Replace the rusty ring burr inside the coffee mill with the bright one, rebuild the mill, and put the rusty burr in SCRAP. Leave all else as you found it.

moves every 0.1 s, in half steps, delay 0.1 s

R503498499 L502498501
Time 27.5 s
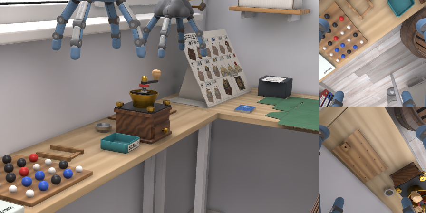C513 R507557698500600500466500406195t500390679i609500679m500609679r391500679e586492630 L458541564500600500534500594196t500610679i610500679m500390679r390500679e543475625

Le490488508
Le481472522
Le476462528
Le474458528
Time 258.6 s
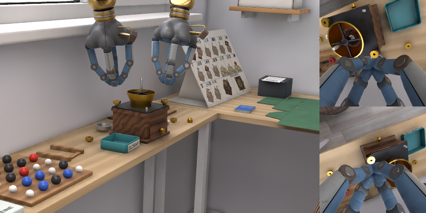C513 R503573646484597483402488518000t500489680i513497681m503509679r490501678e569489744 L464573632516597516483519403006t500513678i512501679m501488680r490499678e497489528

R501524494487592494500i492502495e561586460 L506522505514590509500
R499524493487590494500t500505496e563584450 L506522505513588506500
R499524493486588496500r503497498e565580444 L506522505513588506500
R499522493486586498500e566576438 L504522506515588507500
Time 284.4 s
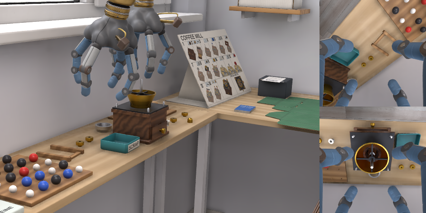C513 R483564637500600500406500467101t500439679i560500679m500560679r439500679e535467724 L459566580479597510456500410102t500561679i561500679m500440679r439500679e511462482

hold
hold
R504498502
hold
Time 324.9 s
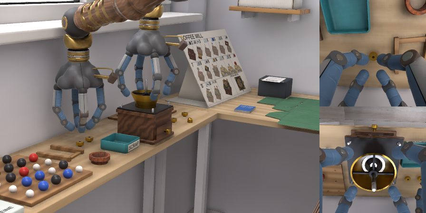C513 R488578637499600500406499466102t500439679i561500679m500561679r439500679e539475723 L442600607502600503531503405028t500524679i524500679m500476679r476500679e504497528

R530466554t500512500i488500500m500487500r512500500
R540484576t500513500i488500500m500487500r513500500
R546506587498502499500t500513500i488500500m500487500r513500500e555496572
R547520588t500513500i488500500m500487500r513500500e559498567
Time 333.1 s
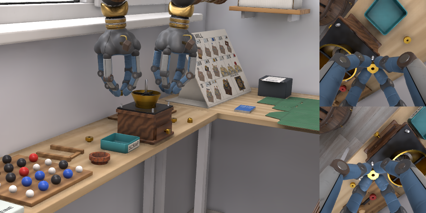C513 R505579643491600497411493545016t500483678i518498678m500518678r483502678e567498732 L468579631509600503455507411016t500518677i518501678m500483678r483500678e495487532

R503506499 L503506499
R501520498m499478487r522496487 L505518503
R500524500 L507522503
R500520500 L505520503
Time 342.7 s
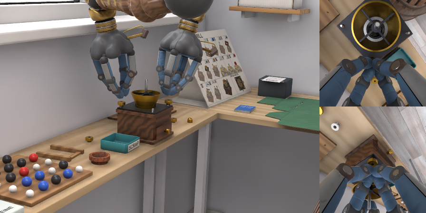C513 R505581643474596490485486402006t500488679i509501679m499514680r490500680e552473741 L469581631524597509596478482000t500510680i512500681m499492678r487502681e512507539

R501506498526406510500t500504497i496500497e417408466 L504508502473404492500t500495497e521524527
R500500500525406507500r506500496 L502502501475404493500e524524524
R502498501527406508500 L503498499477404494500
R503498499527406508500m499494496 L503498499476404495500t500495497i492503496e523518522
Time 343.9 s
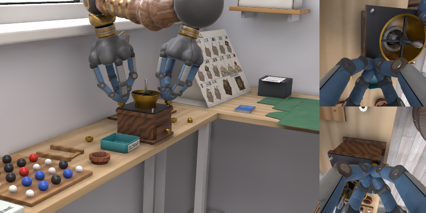C513 R505584643474596491520496402007t500485679i507499677m497512678r488498681e548470739 L469584631523597508595475518000t500511679i510501679m498492677r487502681e515511542

R502510496473598492500t500496499i507502502e588604510 L506514501524598505500t500496497
R501508498473598492500i509502503e590602500 L505512503524598505500t500496497i498500498m501502499
R502508496473598492500m501498499r503501499e592600487 L507512503523598506500
R503506497473598492500t500501499i505502502m501497497r505501497e592598477 L508510502523598506500t500496497i497499498m501500500r507499496
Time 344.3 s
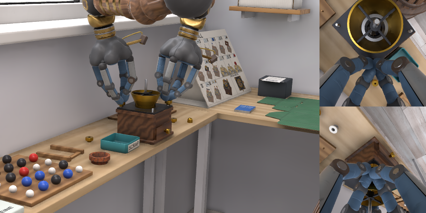C513 R504585643474596491441477423014t500481679i505499674m499514679r488499680e567491740 L468584630524597507577486437000t500512679i512501679m498494675r487504681e509505538

R503504497473598492500t500505498i502502501m501493495r508501495 L508510502525598507500i494499500m501501502
R503504497473598492500t500506498i501501501 L507508503526598505500i493500500
R502506496473598492500t500506498r508499495 L507508503524598505500r507497496e474472499
R502506496473598492500i499502500m498494497r509499495 L507510503524598505500t500495497e474470499
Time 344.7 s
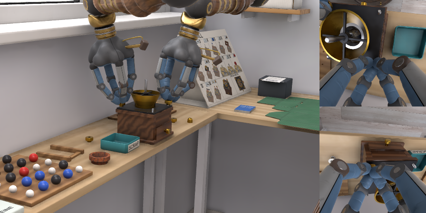C513 R505585643473596491405472487010t500483678i506498675m501513678r489502679e587511731 L469584631524597507514504401000t500513679i512501682m497497676r486506681e503499536

R500506496473596492500t500506498i498502500m499493497r510498495 L507510503526596505500t500495497r507496496e478474499
R501506494473594492500t500506497i497502499m499492496r510498495 L508510502526596505500t500493497i492499497m502499502r509496496e480478500
R501508494473594492500t500507496i496502498m499490495r511498494 L508508502523594506500t500490496i488499495m502503500r513495494e481480502
R499508493473594492500t500508496i494502497m499489494r513498493 L508508502523594506500i487499495e482480505
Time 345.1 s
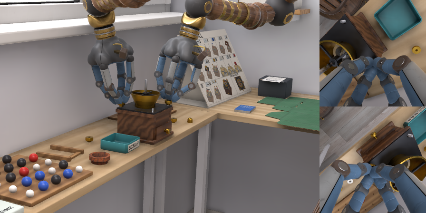C513 R505585644474596492415481550009t500484678i506499675m501513678r489503679e604525715 L468584631524597507453518413000t500512679i511501682m497497677r486507680e498493535

R499508493473594492500t500508496i493501497m499487493r514497493 L508510502524594505500t500490496m502505499r514494494e485482504
R498508490473594492500t500509496i492501496m499486492r515497492 L508510502524594505500i486500494e485482504
R498508490472594494500i491501495m499484491r516497491 L508512502524594505500t500489496i488500491m503506496r515494493e487484505
R495508491472592494500t500509495i490501494m499483490r518497490 L508512502524594505500t500488495i486500490m503507495r517494492e488484503
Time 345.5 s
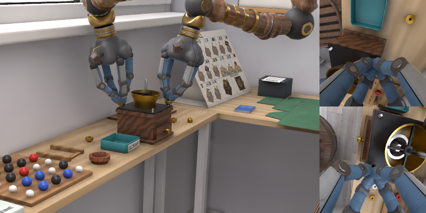C513 R506584644474596492468500595008t500486678i505500675m501513679r489504678e615532698 L468584630524597507408525469000t500512680i510499683m497496678r486506682e494488535

R494506493472592494500t500510494i489500493m499482489r519496489 L510510502525594507500t500487494i485501489m503509493r519495490e488484503
R492502494477584494500m499481489 L512504503522584506500t500487493i483501489m503511492r520496489
R491490496486552498500e498502479 L512492503513550501500t500487493i481502489m503513492r521496488
R493480497497510503500 L510482502503510497500t500486492i477501490m503516493r522496487
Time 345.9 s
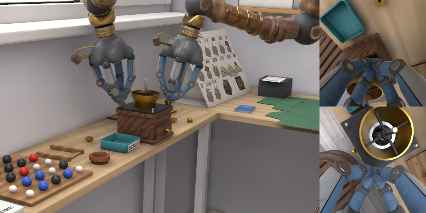C513 R505583643475596491523515596007t500487677i504500675m499514679r487502680e617534690 L468583631524597507406521525000t500510680i511499681m498495678r487504682e492484535

R496482498510462507500m501481489 L509484500492462494500t500484491i475501490m503517493r524496487
R500488500520426509500t500503498i499501499m501491495r512498493 L505490498483426494500t500485492i477501487m503516490
R503490503521412507500t500499500i503502502m500497498r504500498 L503492497480412495500t500486492i480501486m503514490r523496487e511516496
R504484506519410507500m499497498 L502486496480408495500t500488493i483501488m503511492r520496489e512514492
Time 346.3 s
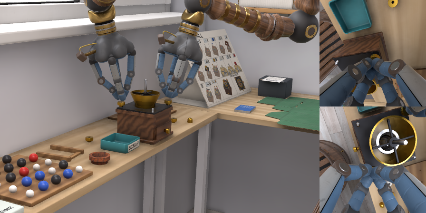C513 R505581642475596491476503597009t500485678i506499675m500513679r490500679e613532697 L469581630524597508406525478000t500509681i510498683m497495679r486504682e494486533

R506478507518412504500i502502501 L497478497482410496500t500488494i484502489m503511493e516516485
R507472510516412503500r504500497 L497472497486412498500t500487493i481502488m503513492r521496488e517516482
R507470508513410501500 L499470493486410496500t500491496i487502493m503508496r515496493e523520480
R507470508512408503500t500502499 L499470493487408494500t500495497i493502495m502502498r509497495e524522482
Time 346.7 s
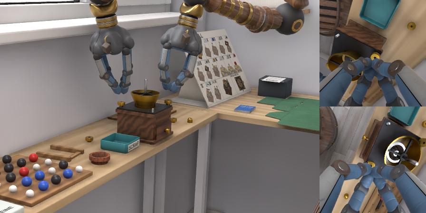C513 R506575644480597487414490550010t500484678i508500676m499514679r490499678e603525713 L468574629519597513452521415000t500509681i511498682m497494679r486503682e499490528

R506476507513408506500r504501498 L498476495488408492500t500496497i493502495e525526489
R504482506512416508500 L499484497488414492500t500496497i493503496m502502498r509498495e523526498
R504490502506448505500 L503492499492448494500t500494497i491503495m502505497r511498494
Rt500502499 L502498501496484498500t500494497i490503495r512498494
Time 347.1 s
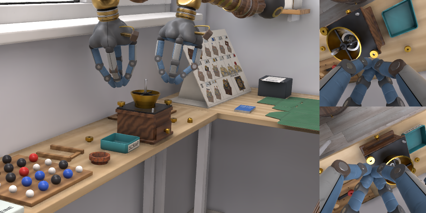C513 R507571645483597485401483502010t500484678i508500676m499514679r490499678e592515728 L467571629516597515500515401000t500509680i512498681m498493679r486503682e504495525

hold
L503498499500500500500r511498494
hold
Rt500503499 Li491503495
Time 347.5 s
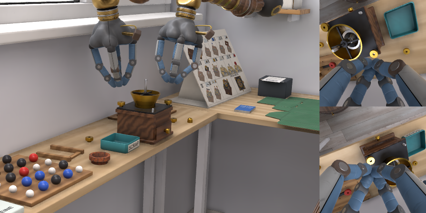C513 R507571645483597485401484503010t500484678i508500676m499514679r490499678e592515728 L467571629516597515500515401000t500509680i512498681m498493679r486503682e504495526

Lt500495497
R503500503
Rt500502499 Lm503505497r510498495
Lr510497495
R503500499 Lt500495497m503504497
Li492503495
hold
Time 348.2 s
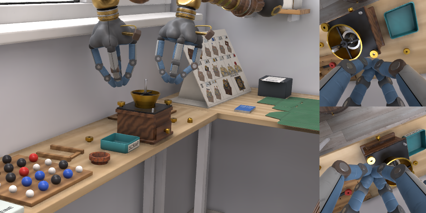C513 R507572645483597485401484503010t500485678i508500676m499514679r490500678e592515729 L467571629516598515500515401000t500509679i512499681m498492678r486502682e504495526

Lm502504498
Lt500496497i492504496r509497495
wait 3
R502504501507458508500 L504504502492460494500
R501510498517418517500 L504510502484418486500
R499518497522406519500e431428554 L506518507479406484500
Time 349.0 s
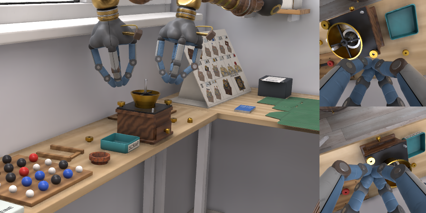C513 R507573645482597485404480480010t500485678i508500676m499514679r490500678e587509734 L467572629517597514522511403000t500509679i512499681m498492678r486502681e506499528

R497524497524404520500e424424544 L506524507475406482500e515530538
R495526496524404520500e425426534 L506528505475404482500e515528540
R498528495525406518500e425428520 L506528505474404484500t500496497m503504497r508498495e516528541
R498524495527406517500e422424510 L508524506474406486500e518526542
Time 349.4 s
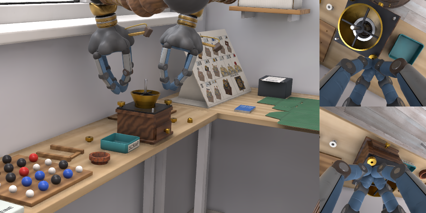C513 R505578644477597489447478418010t500485678i508500676m499514679r490500678e570492742 L468578630522597511582488444000t500509679i512499681m498492678r486502681e511506536

R499518497528406515500e419420504 L507518503473406487500i493504496e518524537
R501512498527406513500e418414497 L505514503474404490500m503503498e518522533
R501504498526406510500e416408490 L504506502475404493500i493503496e521522527
R503500499525406507500 L502500501475404493500m502503498
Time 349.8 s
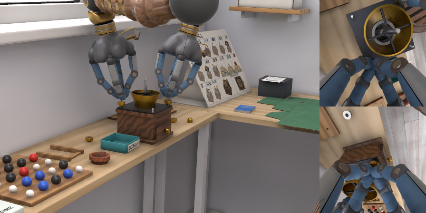C513 R504582643473596491528499404010t500485678i508500676m499514679r490500678e551473741 L469582631525596508593474526000t500510679i512500681m498492677r486502681e516512543

R503498499525406507500 L502498501475404493500
R502498501525406507500 L503498499477406494500t500496498e520518523
R502510501517434506500 L503510499484434497500i494503496
R500524500 L503526499
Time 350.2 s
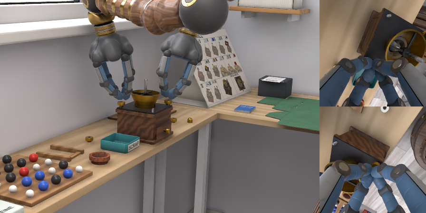C513 R504583643473596491580516442010t500485678i508500676m499514679r490500678e537456734 L469583631525596509555479581000t500510679i512500680m498492677r486502681e521516547

R503522499493526497500 L504524502505526503500r507497496
R500518504481572493500e554576525 L506520501515572505500t500497497i496502498e476484491
R498516504476594491500i500502500m501499500 L506520501521594507500e471480482
R498514504474600490500 L505518498523600506500i496501499e471478482
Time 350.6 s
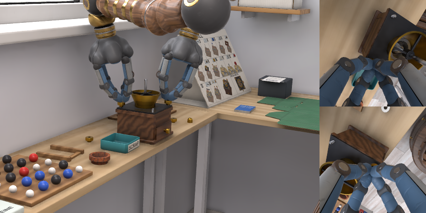C513 R505585643474596490550505413007t500484679i507498676m498511676r490498679e546468738 L469584631523597508584476549000t500511678i510501678m498492677r486502680e518513544

R499514502473602492500m502500501r505502498 L505516498524602505500t500497498i497500499m502503498e472476485
R500512500473602492500r504502498 L505516498524600505500i498500499e471476487
R500512500473600492500t500506497i496502498m501494497r510502494 L504516500523600506500t500497498i498500499m501502499e472474489
R500512500474598490500t500509495i492502496m501489494r514502491 L504514500523598506500i496499501m501503501e473474492
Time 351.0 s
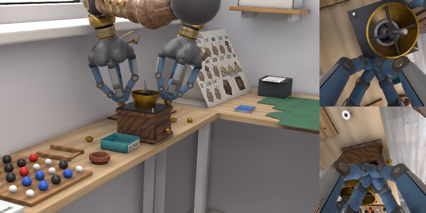C513 R505585643474596490476484404008t500484678i506499675m498512678r490499679e566490741 L469585631524597508594479473000t500511678i511501678m498493676r487503680e512508540

R501512498474596490500t500505498i498501500m501493497r509501495 L506514501523596506500t500497498r506497497e475476493
R502510496475596493500t500505497i497501499m501492496r510501494 L506514501523596506500t500497498e475476493
R500510496475596493500t500506497i496501499m501490495r511501494 L506514501524598505500i496499500m501500501e476476495
R500512496473596492500i494501498m501488494r512501493 L508514502524598505500m500500501e478476496
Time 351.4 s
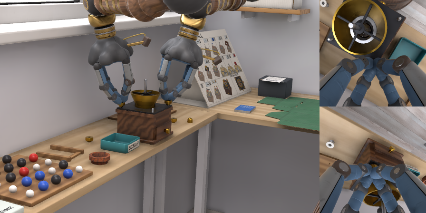C513 R505585644474596491424474441008t500485678i506500675m499513678r490499678e585509733 L468584631523597508559492420000t500513678i512501681m497496676r486505680e506502538

R500512496473596492500t500507496i493501496m501487493r513501492 L508514502524596505500r506496497e479476497
R500512496473596492500t500508496i491501496m501486493r515501492 L508512502524596505500i494500497m501497502e481478498
R499512493471596491500t500509495i490501494m501485491r516500491 L508512502525596507500e481478498
R500512491471596491500t500510495i489501494m501484491r516500491 L509512500525596507500t500493497i489500495m501501500r511495495e480478500
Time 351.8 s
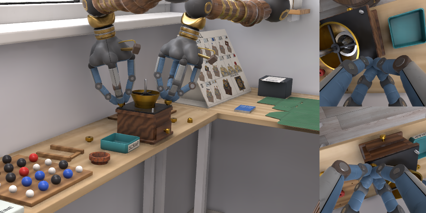C513 R505585645473596491405476520007t500485678i506499676m499512678r491500678e603524717 L468585631523597508482512402000t500513678i512501682m497497675r485505680e501496536

R500514491473596492500t500511494i488501492m501482489r518500489 L508512502524596505500t500492497i488500495m502503500r512495495e481478502
R498514490473596492500 L508512502524596505500t500491497i487500495r513495495e482480505
R496512489471596491500 L508512502525596507500m502505499r514495494e483482503
R496512489471596491500 L508514502525598507500t500491497i486501495m502506499e486484502
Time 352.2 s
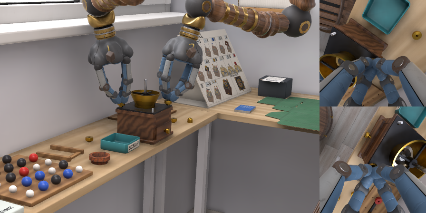C513 R506585645474596491435489576006t500487677i506500675m499512678r491500678e614532699 L468584631524597508427523435000t500511679i511499682m497496677r486505681e497490535

R493512490472596494500i488500493 L508516502524598505500t500490496i488501492m502505496r515495493e487484505
R490512493474598495500 L508516502524596505500i487501491m503507495r517496492e489486506
R491510496473596492500 L508516502525596507500t500489494i486502489m503509493r519496490e490486502
R491506496472594494500r518500490 L510512502525594507500t500488494i481502491m503513495r520497489e491486500
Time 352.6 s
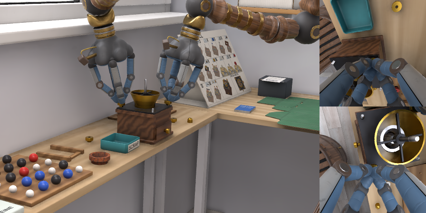C513 R506585644475596491511512599006t500486677i506500675m499512678r490500678e619534688 L468584631524597507404522514000t500510679i511498681m497494678r486503682e493485535

R490494498482564496500 L510498502516564503500t500488494i479502492m503515495r521497489
R490482498 L510484502t500487493i477503491m503516493r522497488
R494480499506476505500 L508484502495476496500t500485492i476502488m503517491r524496487
R498486499517436510500t500505497i494500497m502487493r513500492 L505490498485432493500t500484492i475501486m503518490r525496486
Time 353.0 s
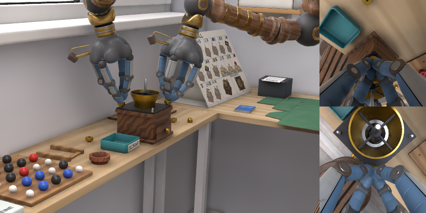C513 R505583643475596491529516594006t500487677i505500675m498513679r490500679e619535686 L469582631524597508408521532000t500510680i510499684m497496680r486504682e492484534

R500488500522416510500t500499500i501501501m501496498r505500497e492498516 L505494498481414493500t500486493i481501486m503513490r523496488e511514496
R505488504521410507500i501501501e490498513 L503490497480410495500t500488494i484501488m503510492r520496490
R506484505520412505500i501500500 L500484496480410495500t500491495i488501491m503506494r515496492
R506478507518412504500 L500478496482412496500t500491495i487502492r516497492
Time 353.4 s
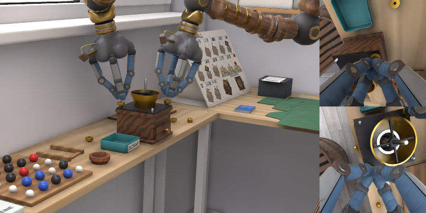C513 R505580643475596490463500593010t500484678i507500677m499514679r490499679e616534691 L469580630523597510410525464000t500509680i512498682m498494679r486503683e495487531

R506474507516412503500t500502499 L497474497484412497500i485502492m502509495r516497491
R507474508514410504500 L498472495486410496500i486502492m502509495
R507474508514410504500e464482554 L498474495487408494500t500496498i492503495m503504498r510498495e524522482
R506478507513408506500 L500478496488408492500m503503498r510499495e522522490
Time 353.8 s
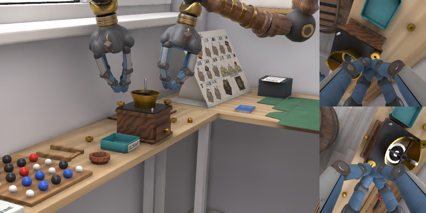C513 R506574645481597486412489546010t500484678i508499676m499513679r490499679e610531700 L468574629518597514456520412000t500508680i512497682m498493679r486502683e501493527

R505484504514408509500 L499484497486408491500r510499495e524526500
R503490503508438506500 L500492500490438493500t500496497e515520505
R504496502501478503500t500503499 L502496501497478497500
Li491503495m502505497r510499494
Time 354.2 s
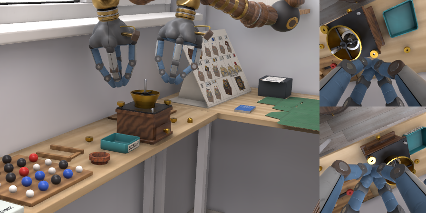C513 R506572645484597484401484501010t500484678i508499676m500513679r490499679e603526713 L467572629516597515501515401000t500509680i512498682m498492679r486502683e505497526

R503500499500500500500 L503498499500500500500t500495497i490503495m502506497r511499494
R502500501
L502500501m502505497
Li491503495
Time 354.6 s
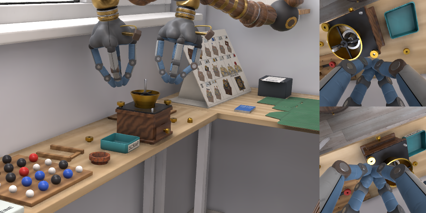C513 R506572645484597484401484501009t500485678i508500676m500513679r490499679e603526713 L467572629516597515501515401000t500509680i512499682m498493679r486502682e505497526

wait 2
Lm501505497
hold
Lr510499494
Lm501504497
Re492494512 Li492503495
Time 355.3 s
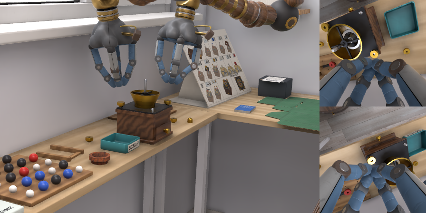C513 R506572645484597484401484501009t500485678i508500676m500513679r490499679e603526713 L467572629516597515501515401000t500509679i512498681m498492678r486502682e505497526

Re480480533 Lm502504497r510499495
Re471470548 Lt500496497i492504495
Re468468551
Re467466548
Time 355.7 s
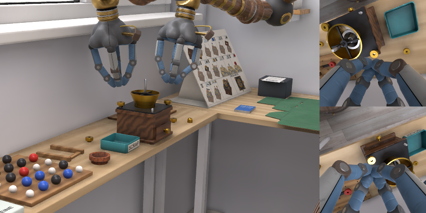C513 R506572645484597485401484502009t500485678i508500676m500513679r490499679e597520722 L467572629516597515501515401000t500509679i512499681m498492678r486502681e505497526

Re466462546
Re464460545
Re463460542 Lm501504498r509499495
Re462458540
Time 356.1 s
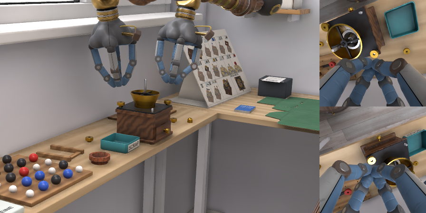C513 R506572645484597485401484501009t500485678i508500676m500513679r490499679e589511732 L467572629516597515501515401000t500509679i512499681m498492678r486502681e505497526

R503498499e460454539 Li493503496
Re461454537
Re461452533
Re460450530
